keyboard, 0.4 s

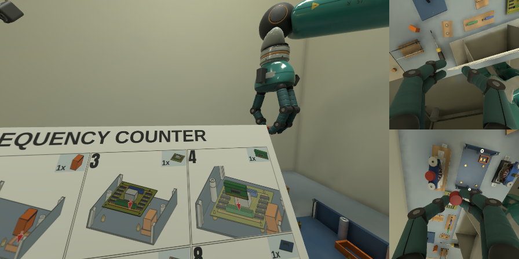R 186 27 322, 0 100 1, 38 1 -92, 16, tips 0 -16 145, 12 17 146, -12 17 147. L -296 -40 144, -1 100 -1, 97 1 -24, 29, tips 0 23 145, 12 -22 147, -12 -23 146. Base. Camera 278, 0 11 99, 100 0 0

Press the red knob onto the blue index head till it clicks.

R> x14 B -36 18 -3.6
